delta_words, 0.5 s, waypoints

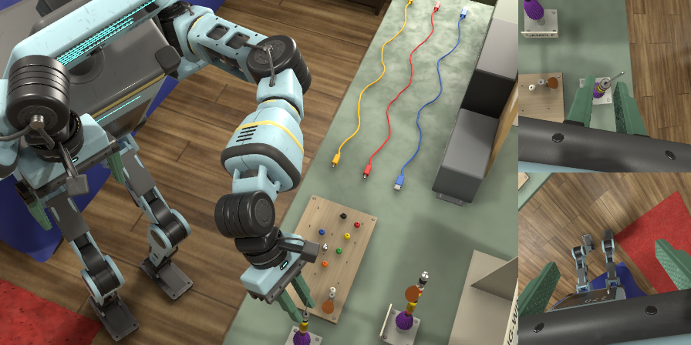R -256 735 497, 0 100 0, -75 0 -66, 110. L 66 974 433, 44 82 -37, -63 -1 -78, 23. Base. Camera 1142, 0 81 59, 100 1 0

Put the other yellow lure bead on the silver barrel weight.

R right 0 L right 13 down 11 away 92 tipaway 0 B500500500
